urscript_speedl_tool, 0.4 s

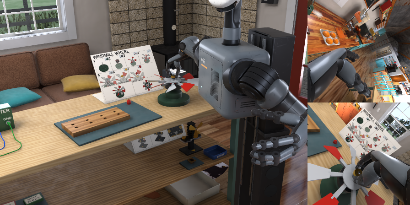R 94 613 1910, 0 100 0, -82 0 57, 22, tips 17 29 123, 25 67 124, 6 68 124, -13 41 57. L 224 364 708, -98 1 22, 20 -34 92, 96, tips 17 13 122, 29 -106 123, 6 -107 125, -18 -107 121. Base. Camera 772, -1 38 93, 100 3 0

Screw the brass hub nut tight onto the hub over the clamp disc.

speedl(in_tool([0.002, 0.003, 0.001, 0.00, 0.00, 1.98]), a=5) # right
rq_move(236) # right
set_thumb([-0.001, -0.001, 0.000]) # right
set_index([0.000, 0.000, 0.000]) # right
set_middle([0.000, 0.002, 0.000]) # right
set_ring([0.000, 0.005, -0.004]) # right
speedl(in_tool([0.000, 0.000, 0.000, 0.00, 0.00, 0.00]), a=5) # left
rq_move(0) # left
set_thumb([0.000, 0.000, 0.000]) # left
set_index([0.000, 0.000, 0.000]) # left
set_middle([0.000, 0.000, 0.000]) # left
set_ring([0.000, 0.000, 0.000]) # left
set_base([0.000, 0.000, 0.000])
